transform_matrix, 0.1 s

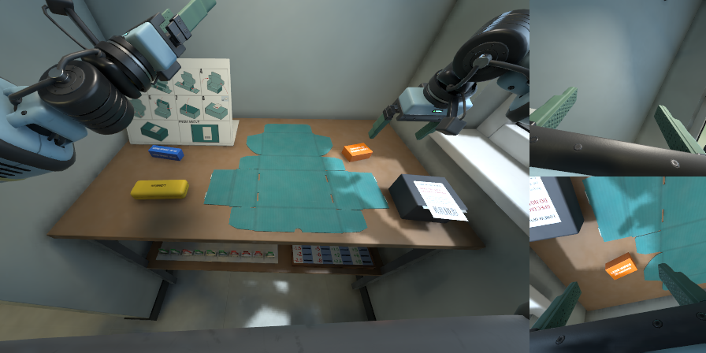R 576 -356 189, 33 -2 -94, 8 100 0, 110. L 616 113 417, 78 -52 36, -61 -75 24, 110. Base. Head -2 49. Camera 209 -3 455, 66 -3 -75, -4 -100 0
right matrix: -0.940 0.080 0.331 0.576 0.076 0.997 -0.025 -0.356 -0.332 0.002 -0.943 0.189; gripper: 0.110
left matrix: -0.141 -0.612 0.778 0.616 0.408 -0.752 -0.518 0.113 0.902 0.244 0.356 0.417; gripper: 0.110
base: 0.000 0.000 0.000
head: -0.039 0.849

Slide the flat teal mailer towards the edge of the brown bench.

right matrix: -0.940 0.080 0.331 0.576 0.076 0.997 -0.024 -0.356 -0.332 0.002 -0.943 0.189
left matrix: -0.293 -0.704 0.647 0.604 0.161 -0.703 -0.692 0.075 0.942 -0.098 0.320 0.410
head: -0.038 0.849
